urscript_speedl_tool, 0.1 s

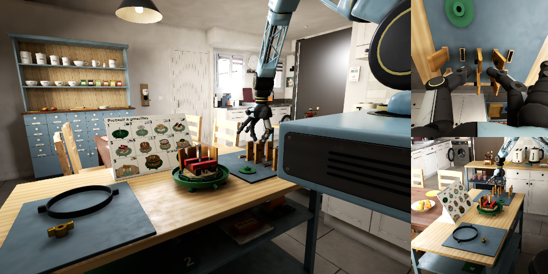R 269 217 1036, -2 100 4, -53 -4 85, 31, tips 0 -28 176, 30 125 157, 0 26 178, -30 125 157. Camera 360, 0 19 98, 100 2 0

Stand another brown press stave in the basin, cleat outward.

speedl(in_tool([0.009, 0.008, 0.064, 0.00, 0.00, 0.00]), a=5)
rq_move(209)
set_thumb([0.000, 0.035, 0.002])
set_index([0.000, 0.000, 0.000])
set_middle([0.000, -0.040, 0.001])
set_ring([0.000, 0.000, 0.000])
